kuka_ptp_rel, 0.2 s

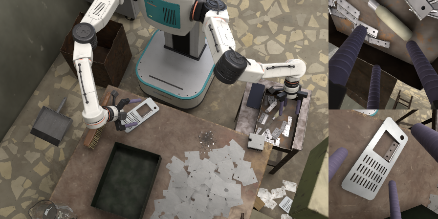R joints 95 4 83 45 5 -131 29, 615 72 829, -59 29 -75, -67 33 66, 116. L joints 114 26 -74 118 136 -83 -10, 250 738 686, 43 25 -87, -77 -40 -49, 76. Torso joints 530. Camera 1057 568 2361, -31 -22 -93, -44 90 -7

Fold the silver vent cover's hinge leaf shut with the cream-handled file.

R: PTP_REL {A1 0.11, A2 -0.05, A3 0.00, A4 0.04, A5 0.08, A6 -0.04, A7 0.12}
L: PTP_REL {A1 -2.76, A2 -3.33, A3 -0.87, A4 -0.13, A5 -5.34, A6 0.02, A7 2.55}
L: GRIP(60.6)
SET_torso({t1 -1.0})
